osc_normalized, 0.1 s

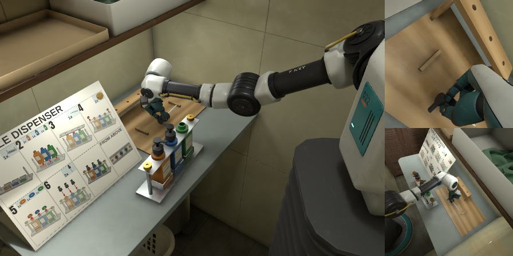R 535 -489 49, -43 -7 -90, 85 -38 -37, 0, tips 15 37 124, 16 55 126, 7 44 64, -10 41 57, -21 41 52. Base. Camera 339 487 808, 6 -77 -63, -100 -8 0

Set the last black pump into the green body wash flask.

[-0.016, 0.026, 0.064, 0.096, -0.060, 0.029, 0.99, 0.000, 0.000, 0.000, 0.000, 0.000, 0.000, 0.000, 0.000, 0.000, 0.000, 0.000, 0.000, -0.002, 0.005, -0.006, 0.000, 0.000, 0.000]
